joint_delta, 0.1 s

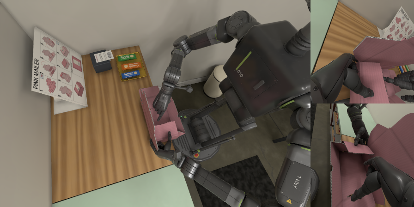R joints 30 34 -48 118 41 -73 8, 384 -69 885, -1 -2 -100, 64 77 -2, 72, tips 15 -12 123, 15 107 123, 6 44 75, -10 40 66, -22 39 59. L joints 56 50 -93 98 80 -8 75, 444 70 870, -14 -91 -39, -92 -3 38, 66, tips 17 11 123, 16 -96 126, 7 -43 74, -10 -40 66, -21 -39 59. Torso joints 359. Base. Camera 561 226 1665, -17 -40 -90, -96 29 6

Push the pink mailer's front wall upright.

R433493526594359495643499t500500500i500500500m500500500r500500500l501500501 L494499502497488502504485t495495500i499506501m500500500r500500500l500500500 B500500500
